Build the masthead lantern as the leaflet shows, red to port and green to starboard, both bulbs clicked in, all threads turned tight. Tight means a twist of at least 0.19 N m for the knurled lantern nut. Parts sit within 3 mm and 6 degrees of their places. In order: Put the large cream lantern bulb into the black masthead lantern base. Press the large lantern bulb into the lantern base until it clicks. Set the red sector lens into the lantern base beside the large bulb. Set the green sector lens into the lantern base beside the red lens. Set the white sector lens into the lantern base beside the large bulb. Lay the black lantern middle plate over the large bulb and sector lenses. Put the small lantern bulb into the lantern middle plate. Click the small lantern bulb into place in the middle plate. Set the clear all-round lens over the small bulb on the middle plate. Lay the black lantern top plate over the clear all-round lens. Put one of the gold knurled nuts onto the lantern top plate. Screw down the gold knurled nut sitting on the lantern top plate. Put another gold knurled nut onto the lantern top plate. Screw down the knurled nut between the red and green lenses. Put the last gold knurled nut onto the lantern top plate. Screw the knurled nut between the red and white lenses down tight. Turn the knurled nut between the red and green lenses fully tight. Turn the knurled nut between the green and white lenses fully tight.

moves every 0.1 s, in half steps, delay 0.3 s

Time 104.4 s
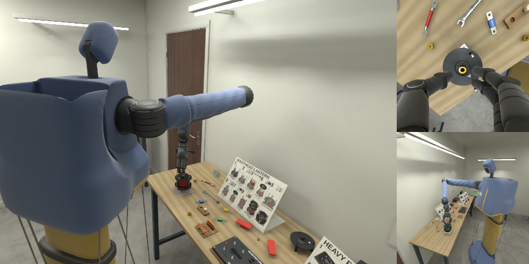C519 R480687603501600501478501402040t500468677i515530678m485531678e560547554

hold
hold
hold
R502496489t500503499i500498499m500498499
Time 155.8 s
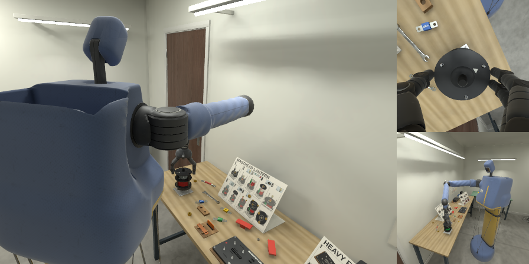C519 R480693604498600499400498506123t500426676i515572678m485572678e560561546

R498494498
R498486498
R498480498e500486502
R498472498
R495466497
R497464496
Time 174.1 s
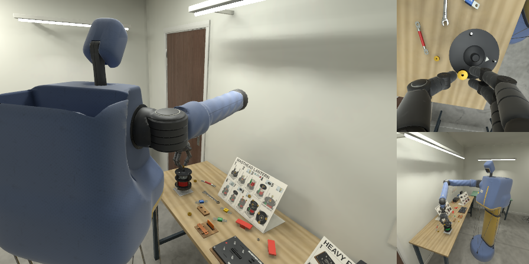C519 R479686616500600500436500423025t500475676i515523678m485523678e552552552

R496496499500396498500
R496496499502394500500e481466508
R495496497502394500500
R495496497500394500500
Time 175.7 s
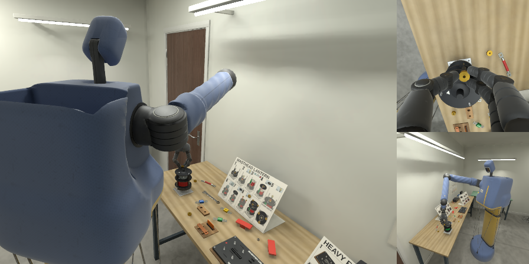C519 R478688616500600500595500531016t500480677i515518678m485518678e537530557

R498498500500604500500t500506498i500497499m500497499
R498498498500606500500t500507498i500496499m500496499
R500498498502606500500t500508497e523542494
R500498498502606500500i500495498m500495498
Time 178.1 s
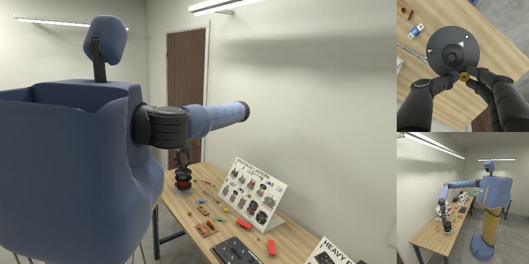C519 R479689615500600500418500558013t500482676i515517677m485517678e557572548

R494498499502602500500
R494496499502602500500
R496498499500580500500
R496496501500540500500m500494498
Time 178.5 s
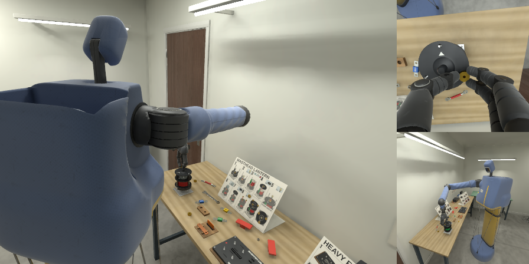C519 R479689615500600500477500597013t500482676i515517677m485517678e557577547

hold
hold
R498494498t500506498i500497499m500495498e500486502
R498490498500494500500t500502500i500499500m500498500e499466506
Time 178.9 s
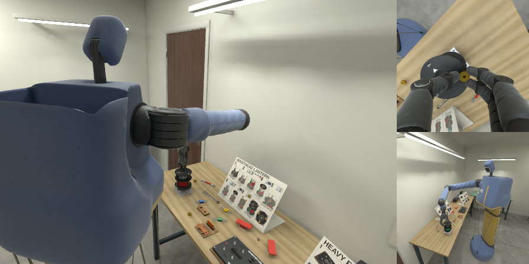C519 R478688615500600500523500597013t500482676i515517677m485517678e557580547

R498488500500464500500t500499500i500501500m500501500e498454509
R498486498500432500500t500498500i500502500m500502500e496460509
R498488498500414500500t500497500i500503500m500504500e499468504
R498492498500408500500t500498500e497476505
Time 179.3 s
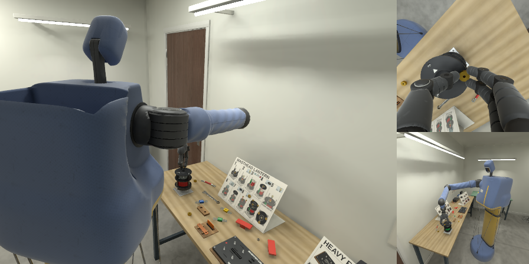C519 R478688615500600500519500598015t500481676i515518677m485518678e557574548

R500492500500402500500e497474505
R500492498500398500500t500498500i500502500m500502500e497474505
R498496498500398498500i500502500m500502500e493474505
R498496498500398498500t500498500
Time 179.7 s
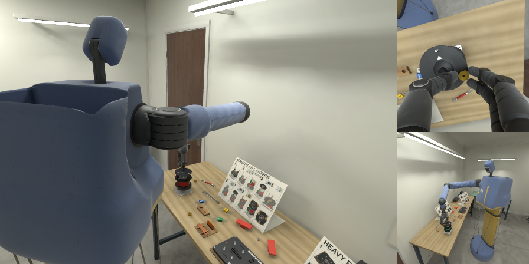C519 R478686615500600500458500591021t500478676i515521677m485521678e557567549

R496496501500398500500
R498498498500398500500i500501500e493470507
R498496498500398500500
R498496498500400498500
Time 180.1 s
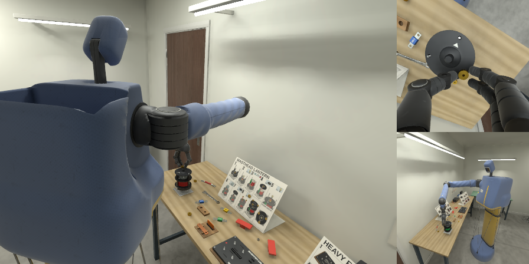C519 R479686615500600500408500540025t500476676i515522677m485523678e555562550

R496498499500404498500
R496498501502408500500e489470506
R496496501500410500500e494480503
R498496498500406500500
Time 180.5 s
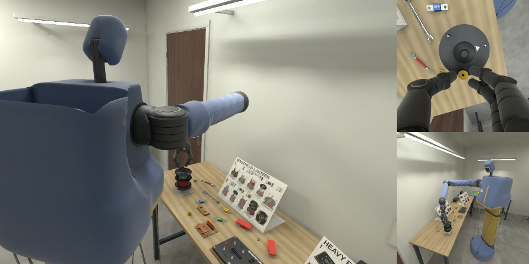C519 R479686615500600500405500469026t500475676i515523678m485523678e553555552

R498498498500400498500
R496494501500396498500
R496498499500396500500
R496496499500396500500e483466507
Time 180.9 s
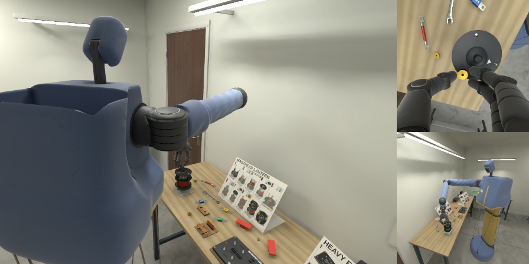C519 R479686616500600500445500416026t500475676i515523678m485523678e551550552

R497498496500394500500
R496496499502392500500
R497498496500394500500e475466509
R498496498500396498500
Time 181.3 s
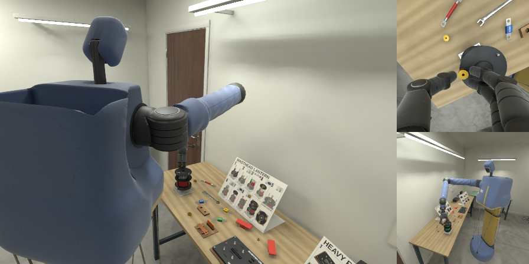C519 R478686616500600500517500401026t500475676i515523678m485523678e547542554

R495498497500394498500
R495502497500394500500
R497504496500394500500t500504500i500496500m500495500e469472510
R497506496500394500500
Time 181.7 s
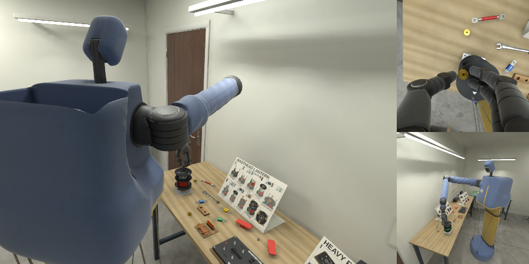C519 R478686616500600500581500441026t500475676i515523678m485523678e542534556

R497506496502402500500t500504500m500495500
R496504499500436500500t500504500i500496500m500495500
R498500498t500504500m500495500e500510502
R500500498500496500500t500500501i500501500m500499500
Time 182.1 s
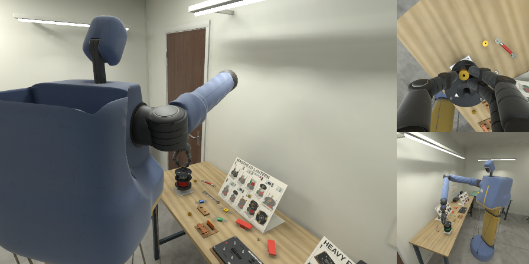C519 R478688615500600500599500512019t500479676i515520678m485519678e536528557

R500500498500508500500t500503498i500498499m500497498e512522500
R498498498500542500500t500507497i500496499m500495498e524538498
R496498501500582500500t500508497i500495499
R498498500502602500500
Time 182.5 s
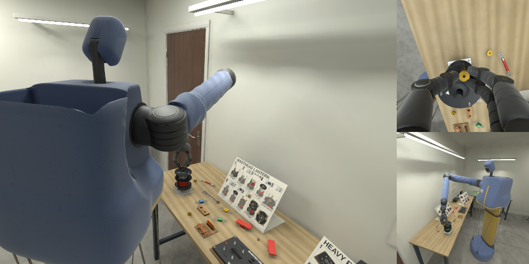C519 R478688615500600500595500531016t500480677i515519678m485517678e536529557

R498498500502606500500t500507497i500496498m500495498
R498498498500606500500t500509497i500495498m500494498
R498498498500606502500e523544494
R500498498500606500500m500493498
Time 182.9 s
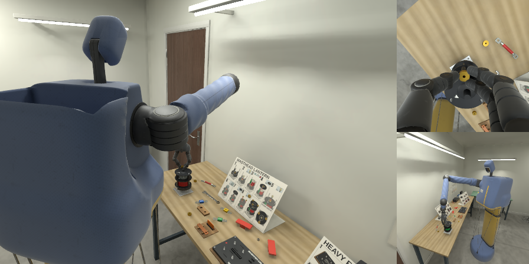C519 R478688616500600500597500475014t500481676i515518678m485516678e543538556

R500496498500606500500m500494498
R499498496500606500500
R499498496500606500500e519542492
R499498496500606500500
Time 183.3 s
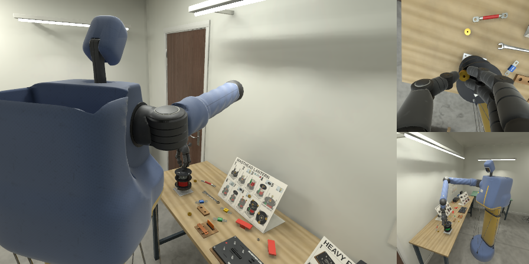C519 R478688616500600500553500415013t500481677i515517677m485515678e548547554

R499498496500602500500e507528497
R497498496500596500500e507522497
R497498494500592500500t500510496
R497496494500594500500e511528496
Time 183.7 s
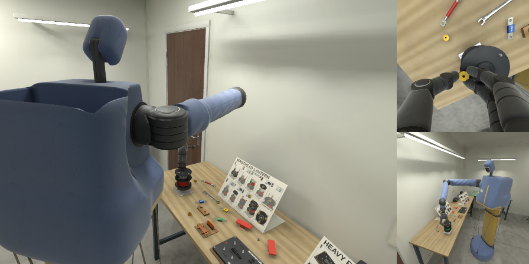C519 R478688616500600500480500402013t500481677i515516677m485515678e552554552

R497498494500598500500
R497498494500600500500
R497498494500602500500e507534495
R495496495500602500500
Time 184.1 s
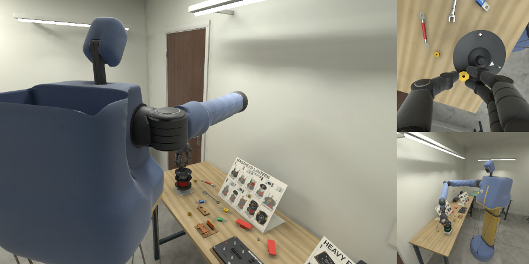C519 R479688616500600500422500437013t500481677i515517677m485516678e554559551

R495496495500602500500
R495498495500600500500
R495498495500600500500e507532493
R493496495500602502500
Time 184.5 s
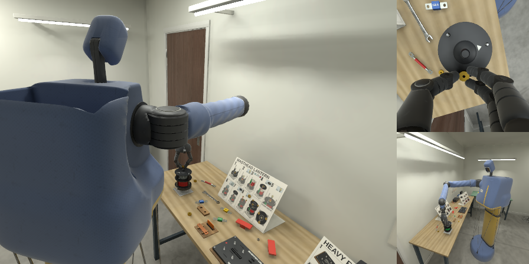C519 R479689616500600500400500505013t500481676i515517677m485516678e556565550

R493496495500602500500
R493498497500600500500e501526496
R493496497500600500500
R493496497500602500500
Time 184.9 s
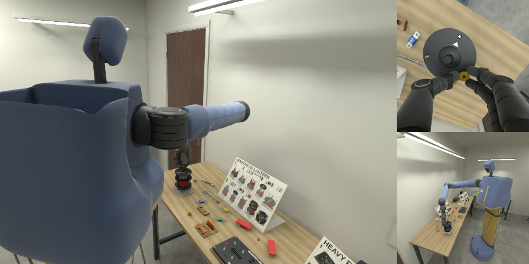C519 R479689615500600500429500571013t500481676i515517677m485516678e557572548

R494498499500602500500
R494496499502582500500e501520496
R496496499502544500500
R496496499500514500500t500507497i500496499m500494498
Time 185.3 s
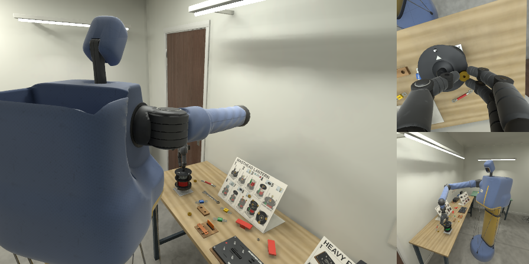C519 R479689615500600500494500600013t500481676i515518677m485516678e557578547

Ri500497499m500495498
Rt500506498
Rt500503499i500498500m500497499
R496492499t500501500i500499500m500499500e500484502
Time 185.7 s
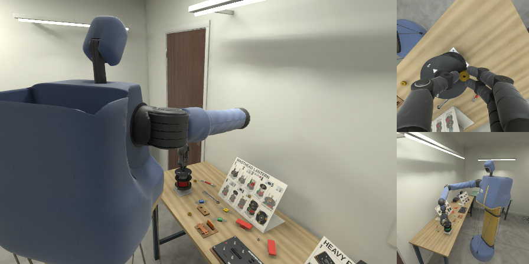C519 R478689615500600500523500597013t500481676i515518677m485516678e557578547

R496488499500484500500t500499500i500501500m500501500e496462509
R496488499500452500500t500498500i500503500m500503500e496454509
R498490498500424500500t500497500i500504500m500504500e499464504
R500492498500410500500t500497500i500503500e497474505
R500492500500404500500m500503500e498476502
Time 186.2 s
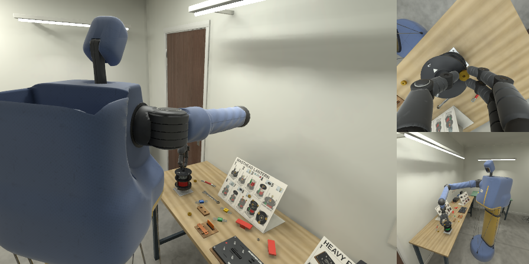C519 R478688615500600500515500599016t500480677i515519678m485518678e557572549

R500492498500400500500t500498500i500501500m500503500e498474502
R500494498500400498500i500501500e493472505
R498496500500400498500i500501500
R496496501500398500500t500499500i500501500
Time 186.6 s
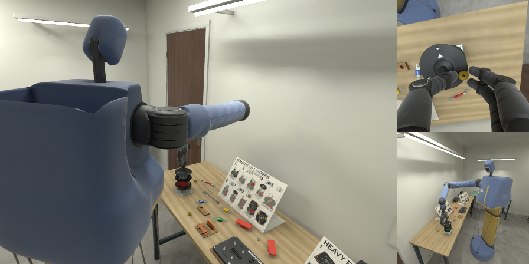C519 R478686615500600500452500587023t500477677i515522678m485522678e556566549

R498500498500398500500e493472505
R498496500502398500500
R498496498500398498500
R498492498500400498500
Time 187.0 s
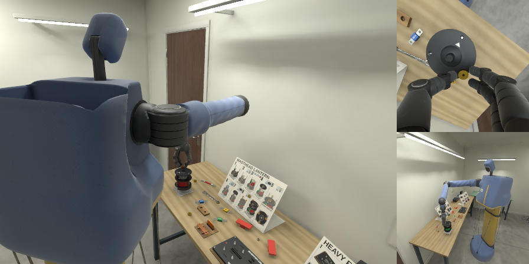C519 R478686616500600500406500533026t500475677i515523678m485523678e555559550

R496496499500404500500e489470506
R498498498500410500500e494484503
R496496501500412500500
R498500498500404498500
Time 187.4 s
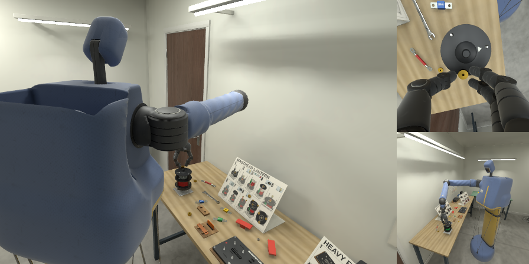C519 R479686616500600500407500462026t500475677i515523678m485524678e553553552

R496498501500398498500
R496496499500394500500e483466507
R496494499500394500500
R495496497502394500500
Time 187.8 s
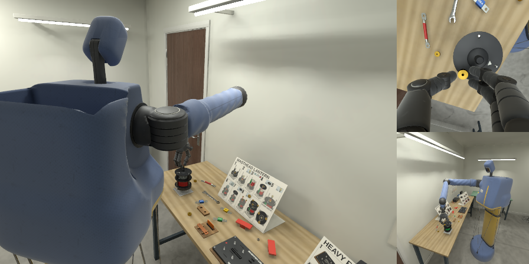C519 R479686616500600500451500413026t500475677i515523678m485524678e550548553

R495498497502394500500e477466508
R498498498500394500500
R498496498500394498500
R495498497500394498500
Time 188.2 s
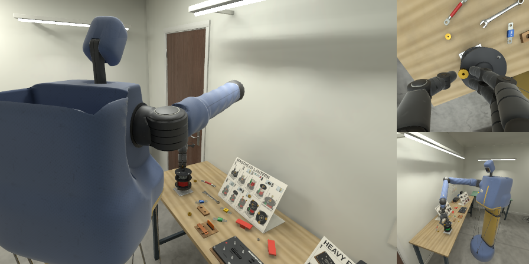C519 R478686616500600500525500403026t500475677i515523678m485524678e546540554

R495500497500394500500e469466510
R497504496500396500500t500502500i500499500m500498500
R498504498500396500500t500505500i500495500m500494500
R497506496500394498500t500505500
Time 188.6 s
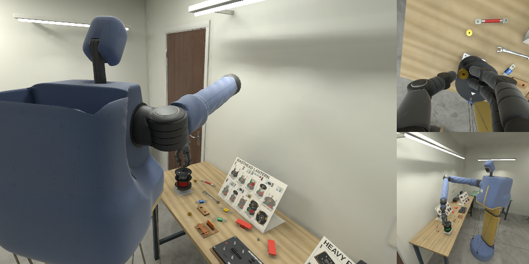C519 R478686616500600500585500447026t500475677i515523678m485524678e540532556

R498504498500412500500t500505500i500495500m500494500
R497502496500454500500t500505500i500495500m500494500
R498500498t500501500i500499500m500499500e506514501
Rt500504498i500497499m500497498
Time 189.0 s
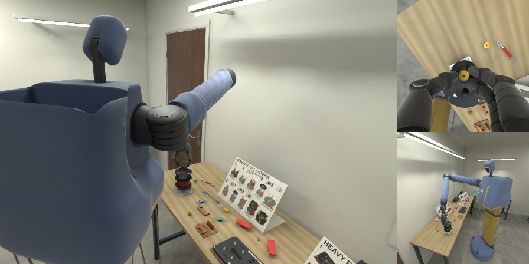C519 R478688616500600500598500520017t500480677i515519678m485519678e533526558

R498500498500520500500t500508497i500494498m500494497e520532498
R498500498502558500500t500509496
R498500498500592500500t500506497i500496498m500495498
R498498500500604500500t500507497i500495498m500494498
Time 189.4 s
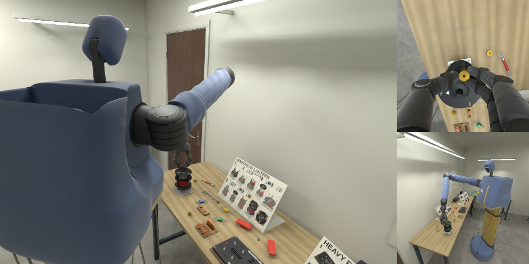C519 R478688616500600500595500530015t500480677i515518678m485517678e535528558

R498498498500606500500t500508497i500494498
R498498498500608500500t500509497m500493498
R500498498500606500500e525544493
R499498496500606500500m500494498
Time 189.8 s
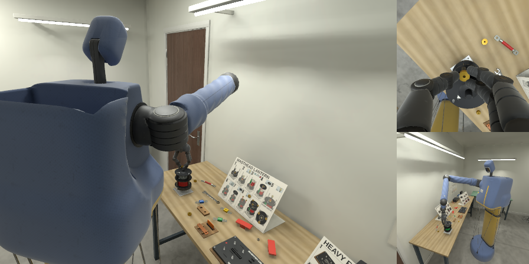C519 R478688616500600500595500468014t500481676i515517678m485517678e542537556

R497498496500606500500
R497498496500606500500e523544492
R499498496500606500500
R497498496500606500500
